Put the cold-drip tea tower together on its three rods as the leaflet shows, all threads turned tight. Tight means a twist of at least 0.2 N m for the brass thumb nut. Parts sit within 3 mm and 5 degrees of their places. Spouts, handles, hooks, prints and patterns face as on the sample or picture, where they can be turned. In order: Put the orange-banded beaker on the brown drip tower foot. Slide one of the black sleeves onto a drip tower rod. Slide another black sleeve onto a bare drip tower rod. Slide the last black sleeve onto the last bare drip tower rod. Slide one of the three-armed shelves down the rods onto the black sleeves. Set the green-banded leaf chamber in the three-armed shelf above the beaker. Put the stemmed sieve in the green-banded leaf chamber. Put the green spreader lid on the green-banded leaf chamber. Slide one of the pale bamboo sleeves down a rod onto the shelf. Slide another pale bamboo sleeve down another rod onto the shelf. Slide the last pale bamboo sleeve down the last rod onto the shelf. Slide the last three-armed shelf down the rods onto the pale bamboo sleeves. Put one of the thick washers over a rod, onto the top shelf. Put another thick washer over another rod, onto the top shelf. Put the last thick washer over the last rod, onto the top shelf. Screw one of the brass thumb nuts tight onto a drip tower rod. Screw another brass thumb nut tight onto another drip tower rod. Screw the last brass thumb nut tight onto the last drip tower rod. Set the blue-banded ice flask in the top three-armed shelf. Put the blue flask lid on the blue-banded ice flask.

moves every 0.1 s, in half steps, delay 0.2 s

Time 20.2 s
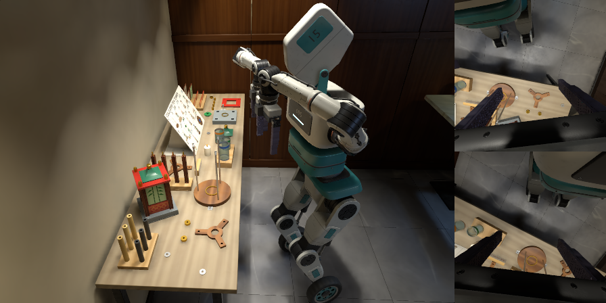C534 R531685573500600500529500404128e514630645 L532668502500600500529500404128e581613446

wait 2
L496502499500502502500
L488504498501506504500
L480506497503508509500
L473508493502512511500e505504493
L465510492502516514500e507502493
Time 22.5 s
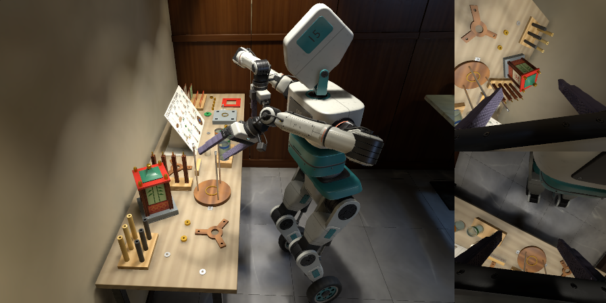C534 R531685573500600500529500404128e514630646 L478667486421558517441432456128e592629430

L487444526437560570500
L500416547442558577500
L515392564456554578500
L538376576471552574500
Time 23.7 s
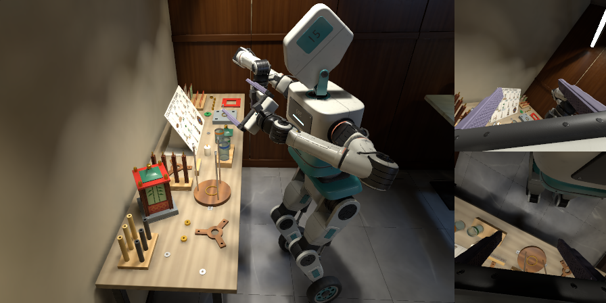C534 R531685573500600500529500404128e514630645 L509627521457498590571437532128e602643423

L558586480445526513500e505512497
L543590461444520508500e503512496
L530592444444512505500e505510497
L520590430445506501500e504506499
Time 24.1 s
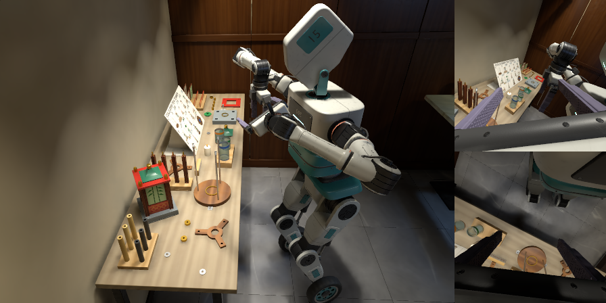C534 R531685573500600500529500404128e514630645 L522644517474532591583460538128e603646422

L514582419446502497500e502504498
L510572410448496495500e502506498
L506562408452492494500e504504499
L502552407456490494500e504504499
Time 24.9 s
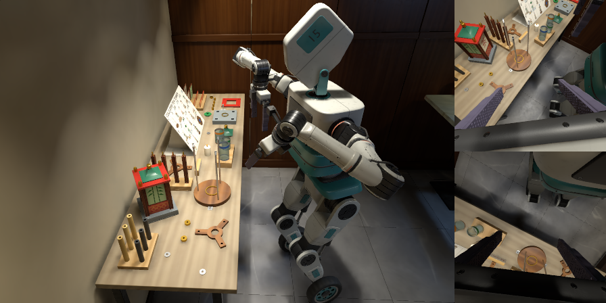C534 R531685573500600500529500404128e514630645 L526672479474584547577489563128e606649421

L506514440479488494500
L505510450483490495500
L504506464486492498500
L504502476490494498500
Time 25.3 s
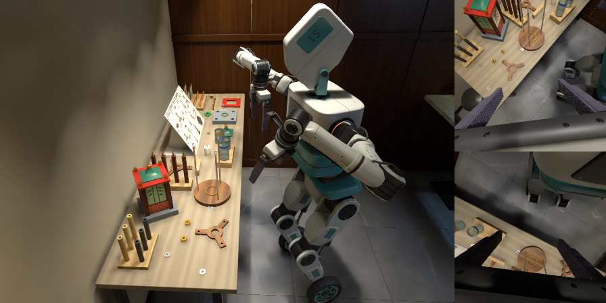C534 R531685573500600500529500404128e514630645 L528675466474592530571497571128e607649421

L502500488
hold
hold
hold
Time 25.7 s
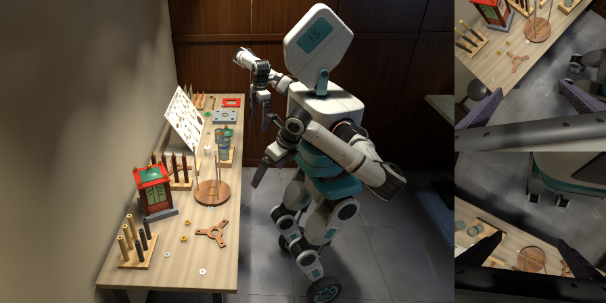C534 R531685573500600500529500404128e514630645 L528675462473593525569500573128e607649421

B503500494
B510500480
B518499462
R496502501 L494502501 B525499448
B530499439
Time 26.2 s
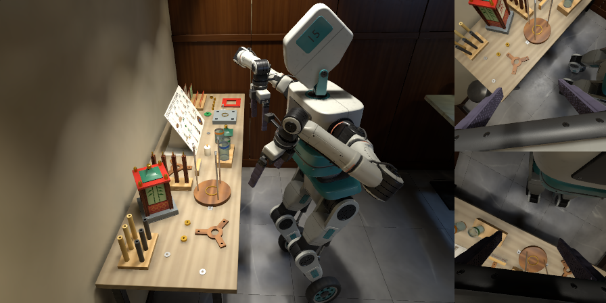C534 R529685575500600500525500403128e515630650 L522675465474593526572500570128e595649420

R500500502 B532498435
B530498437
B526498446
B520499459
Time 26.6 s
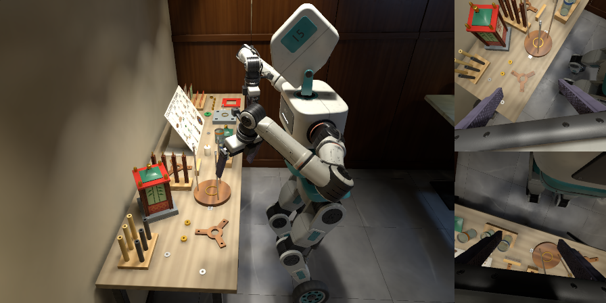C534 R520685587500600500506500400128e521630663 L493676480480593531583500555128e555649422

B511500476
hold
R503498496 L505498497
hold
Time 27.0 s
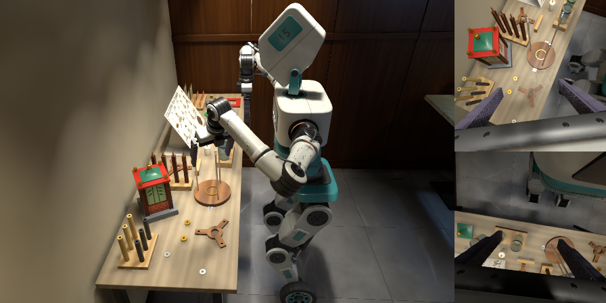C534 R516685594500600500495500400128e525630668 L477676491484593532589500546128e538649425

hold
hold
hold
R494510513500506500460
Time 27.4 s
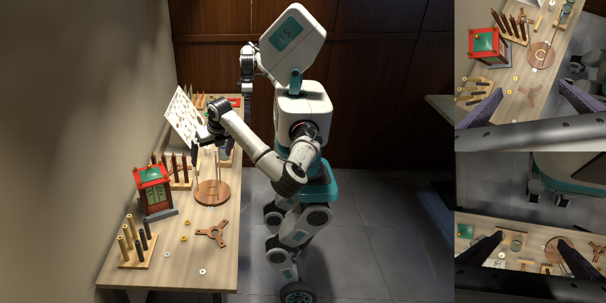C534 R517685594500600500496500400128e525630668 L479675490483593533589500546128e540649425

R485522528500512500460
R473538548500520500460
R465548563500528500500
R461556572500532500464
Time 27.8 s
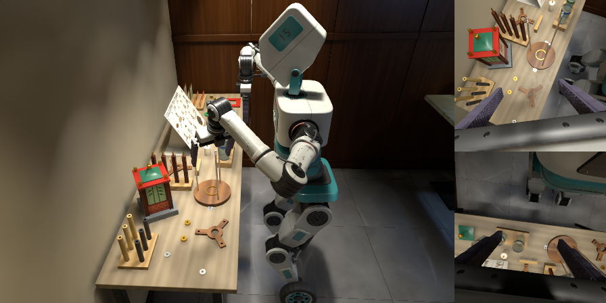C534 R515688598500600500490500401126e527635673 L478675490483593533589500546128e539649425

R458558576502532500500
R458560578502532500500e548542541
R458560578502534502500
R458558578502534502500
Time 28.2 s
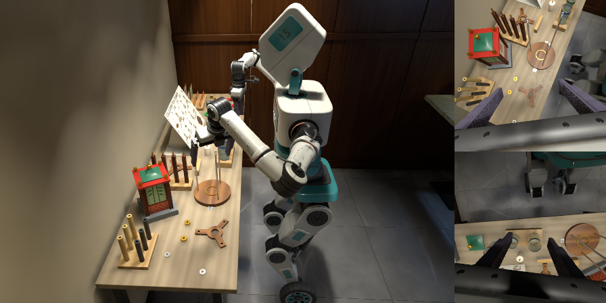C534 R506701614501600500466500406079e537646683 L478675490483593533589500546128e539649425

R458558576500532500500
R458560576500532500500
R458560578502534502500
R456560576502534502500
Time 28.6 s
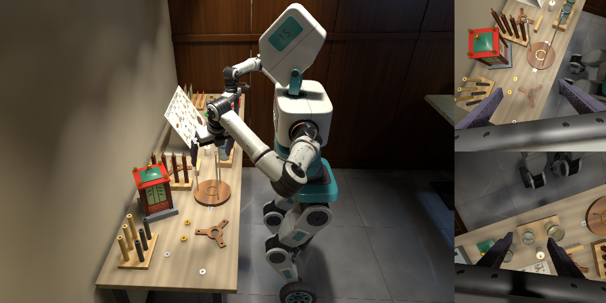C534 R497714631501600499444500417079e546654688 L478675490483593533589500546128e539649425

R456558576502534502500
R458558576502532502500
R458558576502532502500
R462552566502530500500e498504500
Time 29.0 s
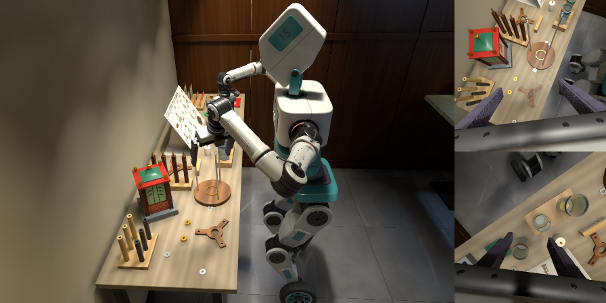C534 R487727648501600500424500435079e549659690 L478675490483593533589500546128e539649425

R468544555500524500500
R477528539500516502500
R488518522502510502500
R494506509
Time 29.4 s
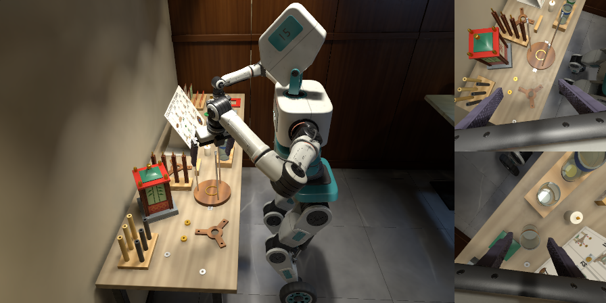C534 R480738661501600499413501451079e548660690 L478675490483593533589500546128e539649425

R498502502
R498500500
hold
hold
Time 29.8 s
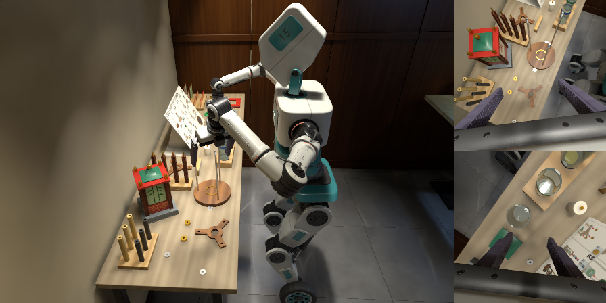C534 R479740663500600500411500454079e548661690 L478675490483593533589500546128e539649425

R511500494500502500500
R528500489
R545498486
R554498481498500500500
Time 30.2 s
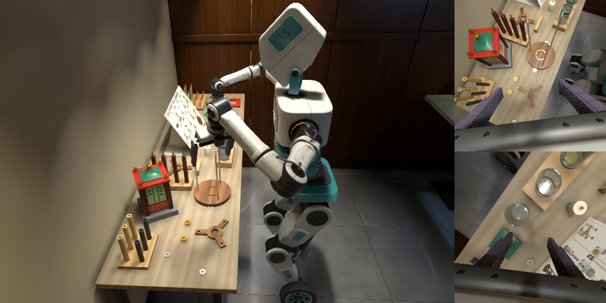C534 R481740663500600500411500454079e550661691 L478675490483593533589500546128e539649425

R546500484
R530502489
R515500495
hold
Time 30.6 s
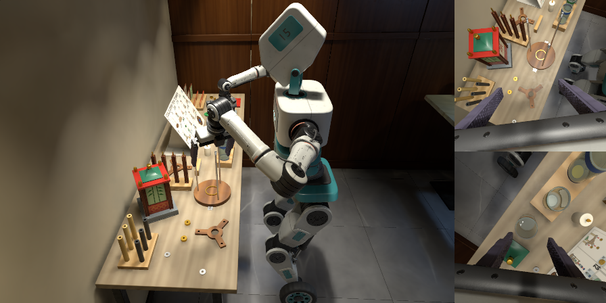C534 R490739659500600500411499454079e558662693 L479675490483593533589500546128e539649425

hold
R505514497
R509530495
R509542497
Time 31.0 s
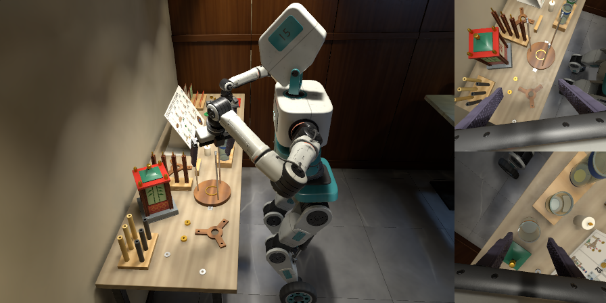C534 R492740659500600500411500455079e558662693 L478675490483593533589500546128e539649425

R504546501500498500500
R500542500
R500536500
R500522500
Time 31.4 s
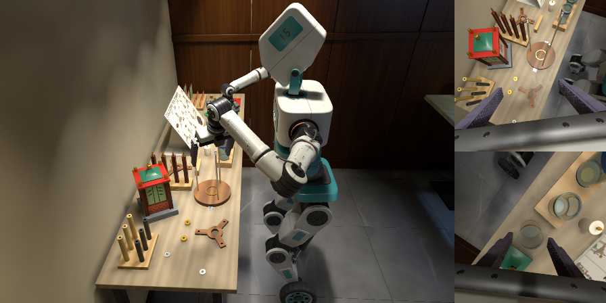C534 R493749658500600500411500454079e557664692 L479675490483593533589500546128e539649425

R500510500
hold
hold
R500500500500500500464
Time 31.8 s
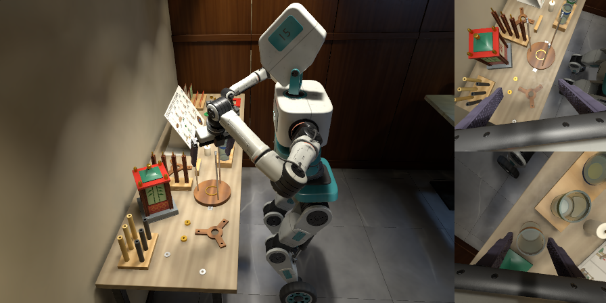C534 R493753658500600500411500454079e557664692 L478675490483593533589500546128e539649425

hold
hold
hold
hold
hold
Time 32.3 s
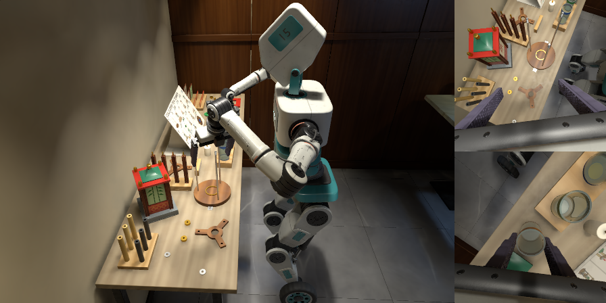C534 R493753658500600500411500454057e557664692 L478675490483593533589500546128e539649425

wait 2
R500482500
R500458500
R497428495
R498408489500498500500
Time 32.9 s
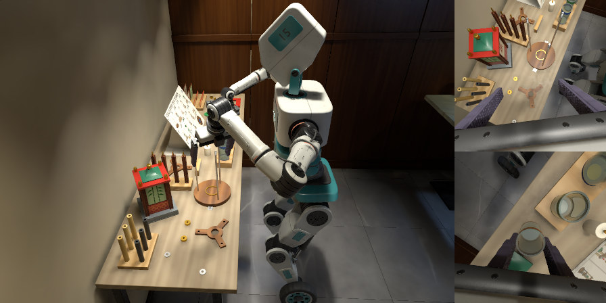C534 R493749658500600500411500454057e558664693 L478675490483593533589500546128e539649425

R497400481502496498500
R495400473500492498500e485476495
R490402462500490500500e475470494
R490406452500488500500
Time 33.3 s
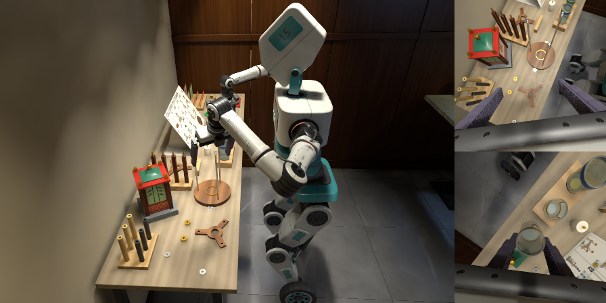C534 R492728654500600500413500451057e557660692 L478675490483593532589500546128e539649425

R490414441500484498500
R486422431500482500500
R483430422500480500500
R484436418500478500500
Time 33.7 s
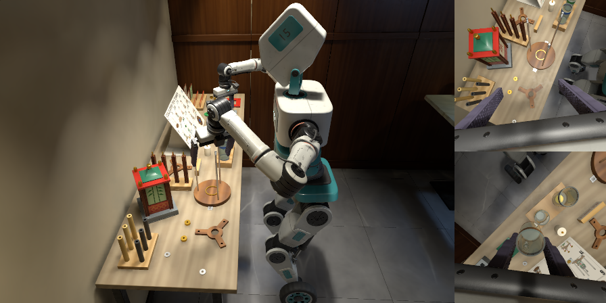C534 R490709642500600501419500441057e547653689 L478675490483593532589500546128e539649425

R483442414498478500500e436454458
R483446412498478500500
R481446409500478500500
R481446409500476500500
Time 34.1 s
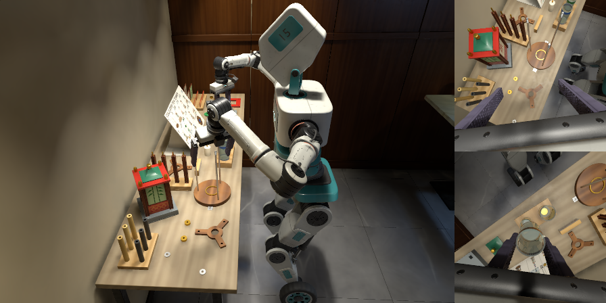C534 R486695623501600500430501429057e532643680 L478675490483593532589500546128e539649425

R481448409498476502500
R483448410498478502500
R483446410500478500500e456458427
R483446410500476500500e461454420
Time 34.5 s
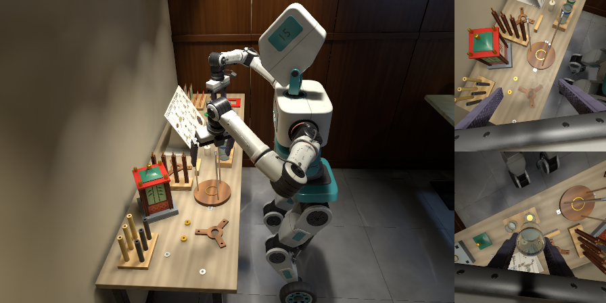C534 R483684603500600500444501417057e519635665 L478675490483593532589500546128e539649425

R483448410500476500500e474448418
R483448412498476502500e480450415
R481446411498478502500e483460412
R481446409500478502500e490456405
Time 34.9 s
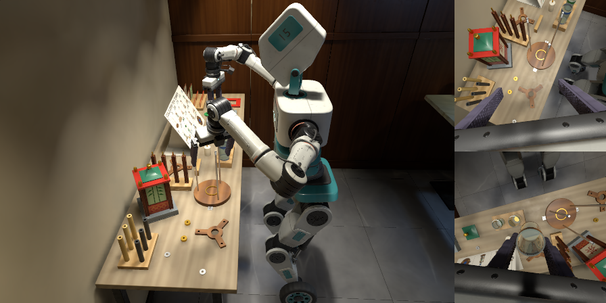C534 R479672583501600501460501408057e513624647 L478675490483593532589500546128e539649425

R482450407500476502500e495462400
R482458405500476502500e494478397
R482476404498476500500e492494397
R482498405498476502500
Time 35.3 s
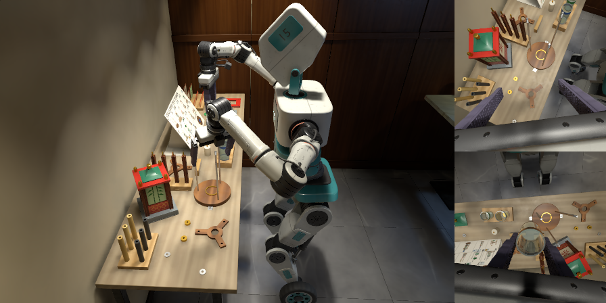C534 R475661563501600501477501403057e510617624 L479675490483593532589500546128e539649425

R484536420500480502500
R488568441500484502500
R492590466498490500500
R495600483498496500500
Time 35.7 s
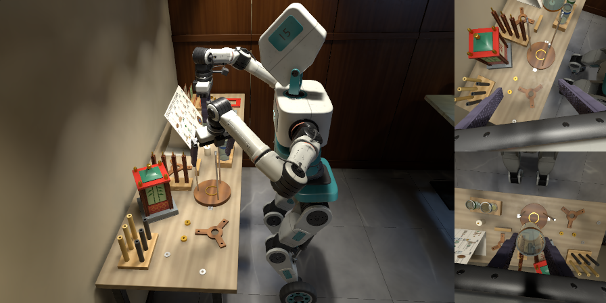C534 R472668545500600501492501400057e508621608 L479675490483593532589500546128e539649425

R497604493
R500606500
R502606500e483538517
R500604502e481546513
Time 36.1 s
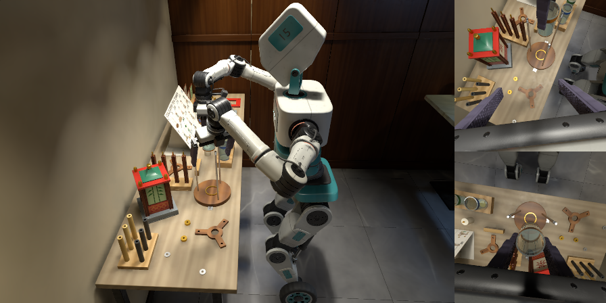C534 R471691543500600500494500400057e502631611 L478675490483593533589500546128e539649425

R500602500e480554509
R500604500
R500604500
R500602500
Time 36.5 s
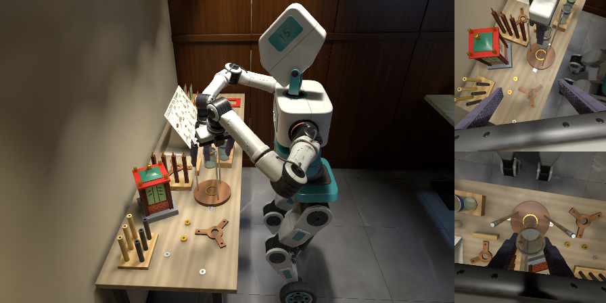C534 R471714543500600500494500400057e498642613 L478675490483593533589500546128e539649425

R500598500
R500590500
R500570500
R500548500
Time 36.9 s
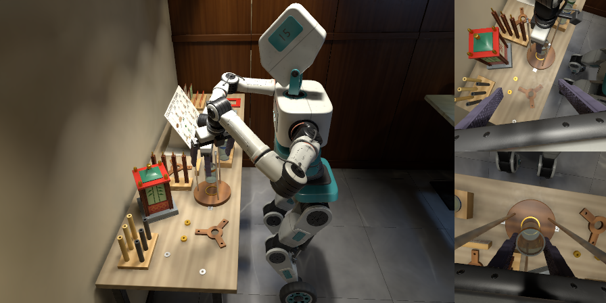C534 R471736543500600500494500400057e496653612 L478675490483593533589500546128e539649425

R500526500
R500512500
hold
hold
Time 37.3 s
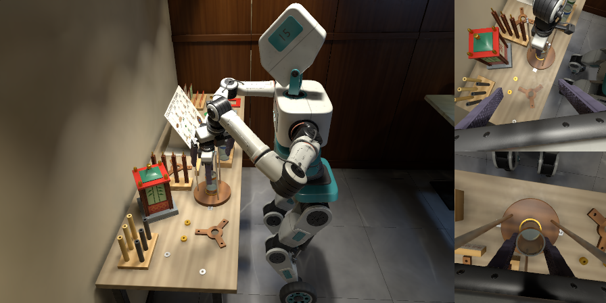C534 R471743543500600500494500400057e496657612 L478675490483593533589500546128e539649425

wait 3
R500504500
R500508500
R502510500
R500510500
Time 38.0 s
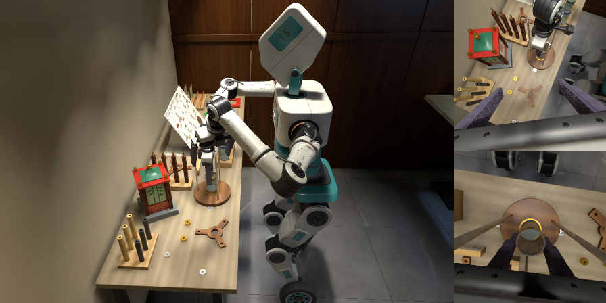C534 R471745543500600500494500400057e496658611 L478675490483593533589500546128e539649425

R500510500
R500510500
R500510500
R500510500
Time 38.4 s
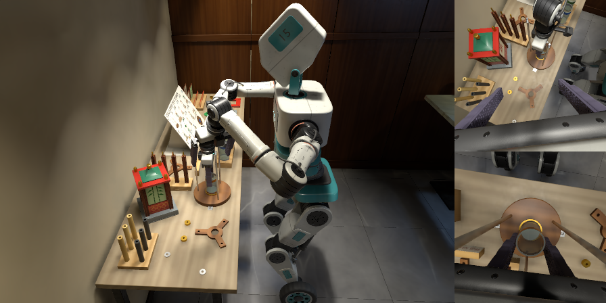C534 R471747543500600500494500400057e495659611 L478675490483593533589500546128e539649425

R502508500
hold
hold
R500500500
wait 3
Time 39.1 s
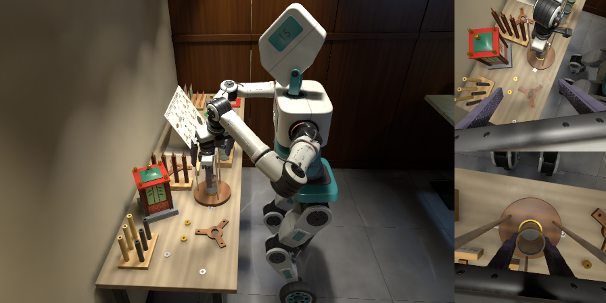C534 R471748543500600500494500400057e495660611 L479675490483593533589500546128e539649425

R500500500500500500510 L489510496502496500460
R500498500500500500509 L475522490504490503460
R500486500 L454540482506482503460
R502470500 L439554479507478505460
R502450500 L429562475509474508460
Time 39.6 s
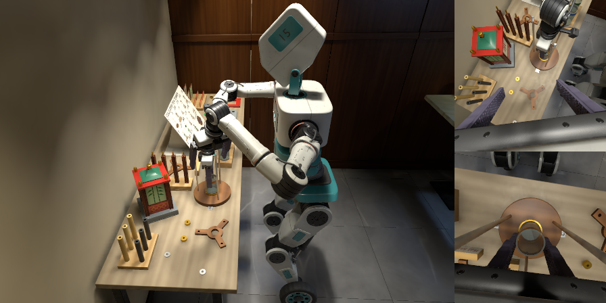C534 R471747543500600500494500400057e495659611 L473680488480592533585500553098e540651424

R500436500 L426564473511472508460
R500418500 L424564472509470508479
R500404500 L422566472508470510500
R500396500 L424566472508472512500
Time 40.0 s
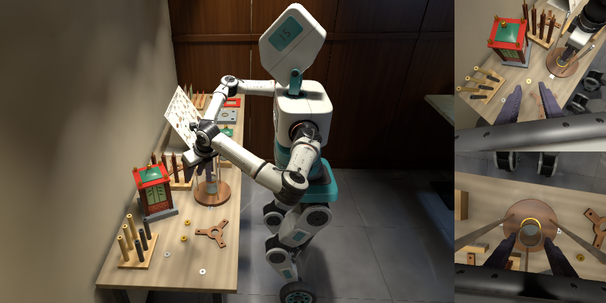C534 R472733543500600500494500400066e496652613 L457694482468588534573499569038e541656423

R500394500 L424564470508470512500
R501394504 L422564470506470511500
R503396509500504498500 L422564472506472511500e480508509
R506398521501508496500 L424566472506472511500
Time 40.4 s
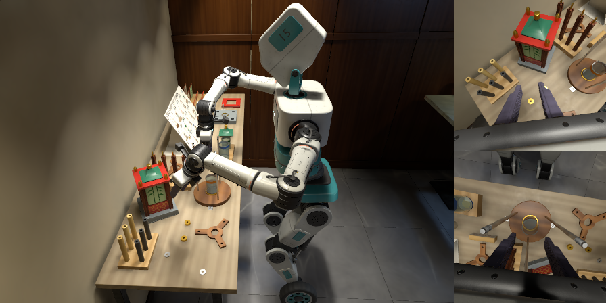C534 R472710543500600500494500400066e498641614 L440709476455584531556500583038e539660424

R510404534499514494500 L424562470506470513500
R515414551498522489500e517458540 L433556476504474511500
R521428567498528487500 L445546480503480509500
R525446577498530486500 L462530487501486506500
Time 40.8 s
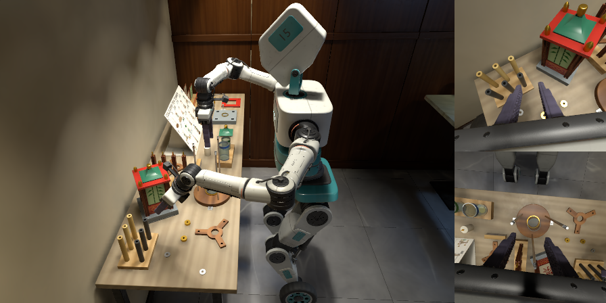C534 R474689551504600499483499401066e502631619 L425722470444579524538499592038e533663427

R524464581496532485500 L477518494501490504500
R524478583495534485500
R526486584495534485500 L498502500500498502500
R526494582494532487500
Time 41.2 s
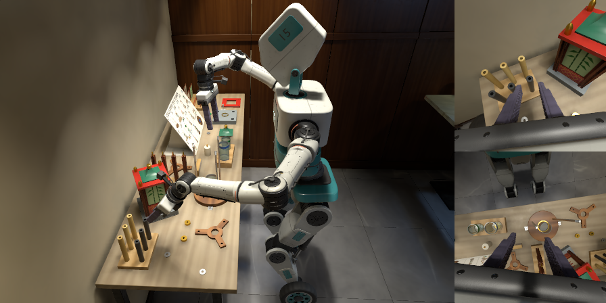C534 R479680568514599493460499408066e506629637 L419727468440577520531499595038e530664428

R526498582494532487500e538510586
R524498581492534486500
R524496581492534488500
R524498581492532488500
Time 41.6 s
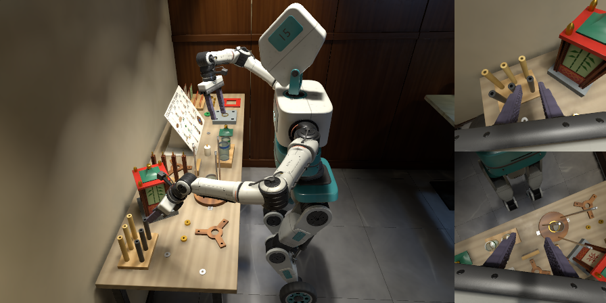C534 R485678586520596483438499422066e514632657 L419727468439577520531500595038e530664428

R524498581490532488500
R524498581490534490500
R524496581490534490500e571528567
R522496581489532492500e571526557
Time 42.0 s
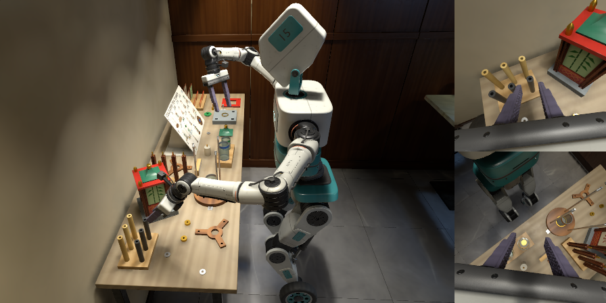C534 R490678604521593470420499440066e527639674 L419727468439577520531500595038e530664428

R523496579489532492500e572530551
R520496571489528494500e568530542
R516498560491524494500
R511500541494516497500
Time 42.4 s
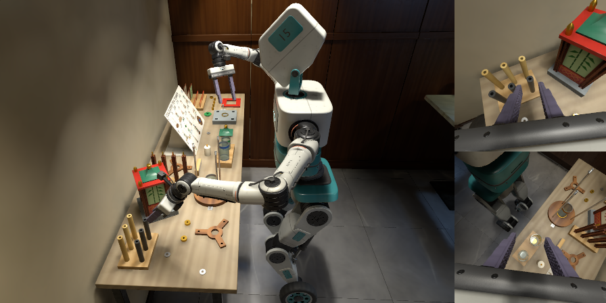C534 R495677621517588457408499461066e543645686 L419727468439577520531500595038e530664428

R506500523496510497500
hold
R502500502
hold
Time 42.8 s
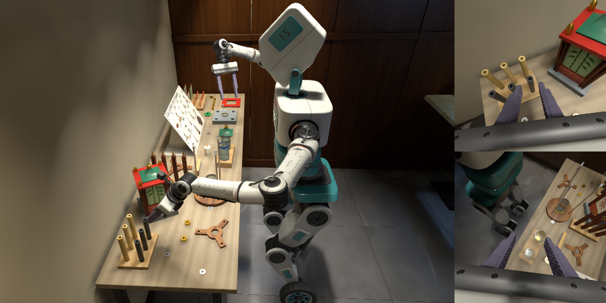C534 R496677628515586452405500470066e549648689 L419727468439577520531500595038e530664428

hold
L489514504
L476530508
R498500500 L468542509
L466542510
